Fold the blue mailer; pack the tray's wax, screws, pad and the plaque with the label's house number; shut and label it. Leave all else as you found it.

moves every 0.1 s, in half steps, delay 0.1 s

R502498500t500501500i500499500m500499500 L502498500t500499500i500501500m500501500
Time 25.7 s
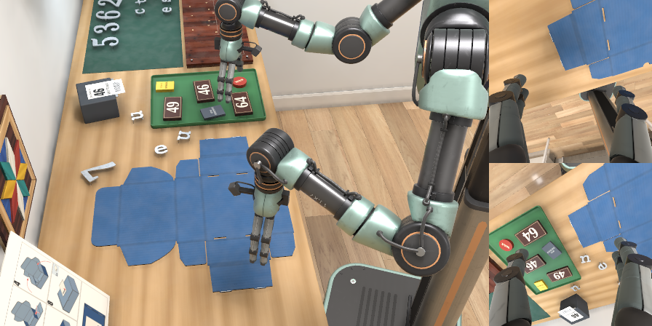C544 R483732577500600500473500404126t500425646i512574647m488574647e560690564 L505738448500600500527500596126t500575645i512426647m488426647e572697409

R501506490492514503500t500509500i500491500m500491500 L472506516510496497500t500491500i500509500m500509500
R496518474477534510500t500512500i500488500m500488500 L426516538525492492500t500488500i500512500m500512500
R493524463465550511500t500511500i500489500m500489500 L396518559537488487500t500489500i500511500m500511500
R491522461461554509500t500508499i500490499m500490499 L389510574543490488500t500491500i500511500m500511500
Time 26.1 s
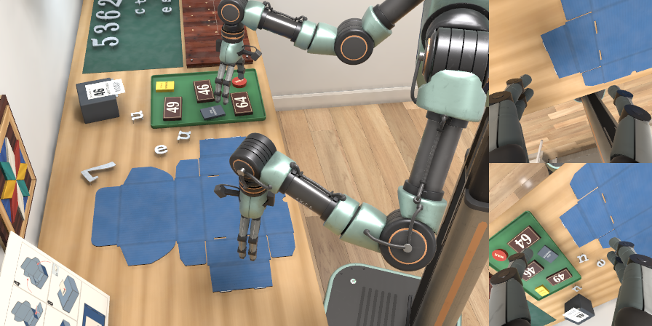C544 R482735572494599487454486412109t500436646i512562647m488562647e562692565 L493741455505599515522484596110t500564646i512437647m488437647e562700417

R493514461459554506500t500507500i500489500m500489500 L396498583543492490500t500493500i500511500m500511500
R497508462457554504500t500506500i500489500m500489500 L404486590545494492500t500494500i500511500m500511500
R499500462456552500500t500506500i500488500m500488500 L413474595545496492500t500494500i500511500m500511500
R501496464456550496500t500507500i500489500m500489500 L421464597543496494500t500494500i500511500m500511500
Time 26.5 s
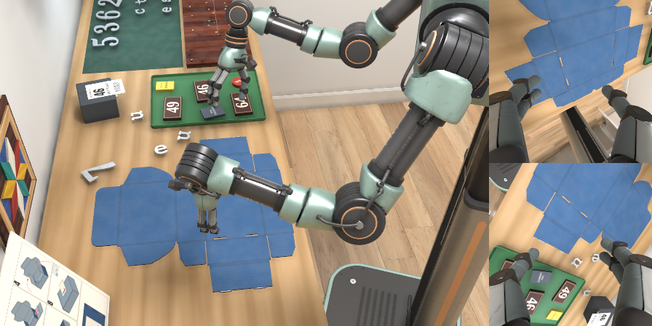C544 R480737563483591463426463443089t500444646i512550647m488550647e567696568 L472739473511588546516453587090t500556646i512449647m488449647e543698432

R501492466455550492500t500507500i500496500m500496500 L429454600541498496500t500493500i500511500m500511500
R501490468453550490500t500508500i500495500m500495500 L434448602539500495500t500492500i500512500m500512500
R501484472451548488500t500509500i500496500m500496500 L440438603539502495500t500491500i500512500m500512500
R502482474451546484500t500498500i500499500m500499500 L448432604539502495500t500491500i500510500m500510500
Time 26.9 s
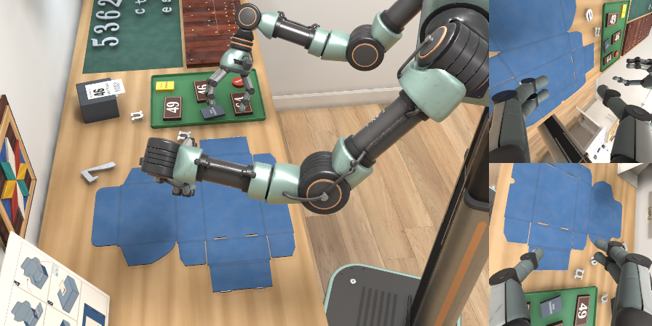C544 R479735557473580446412457480076t500451646i512544647m488544647e571699569 L459730492514574566513432572071t500549646i512461647m488461647e532693442

R504476478451542482500t500504500i500494500m500494500 L467446577528502497500t500491500i500505500m500505500
R506472478450540479500t500501500i500499500m500499500 L487472537t500491500i500504500m500504500
R506470480448538477500t500505500 Lt500489500
R507468485450536477500t500504500 Lt500495499i500506499m500506499
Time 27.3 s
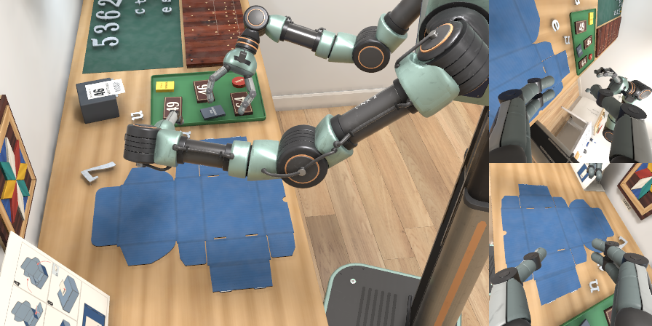C544 R479730552465562430407471521069t500454646i512540647m488540647e576702572 L452721505517562577513421560053t500538646i512468647m488468647e522684451

R505474490461526482500t500505499i500496499m500496499 Lt500497500i500501500m500501500
R504488496481514490500t500512499i500490499m500490499 Lt500495499i500503499m500503499
R502496500t500501500i500501500m500501500 Lt500498500i500498500m500498500
R502500500500500500500t500498500 Lt500498500
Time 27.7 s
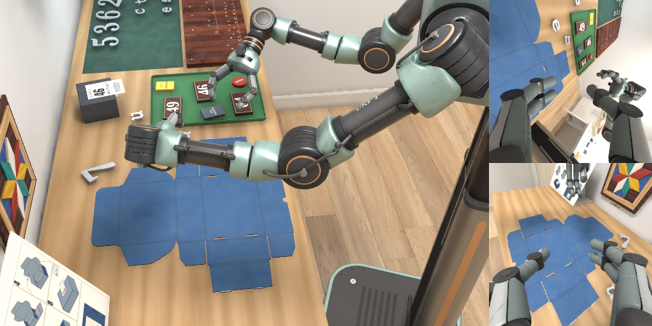C544 R480726550459550424409488540056t500462645i512535646m488535646e580704574 L452721505516562577513421560043t500532646i512471646m488471646e522685451

hold
hold
hold
R506496501 L506496501
L506494501
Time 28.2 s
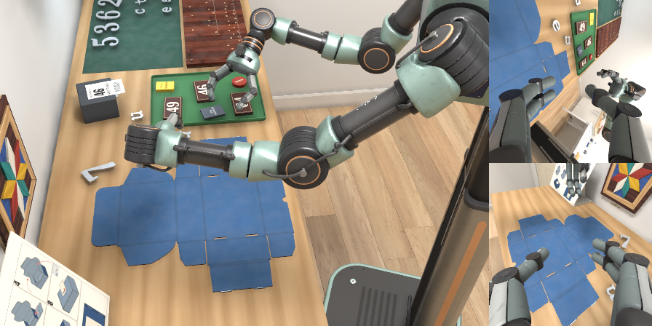C544 R480726550459550424409488540065t500458645i512541647m488541647e580704574 L452721505516562577513421560044t500531646i512470646m488470646e522685451

hold
hold
hold
B499498503
B497493514
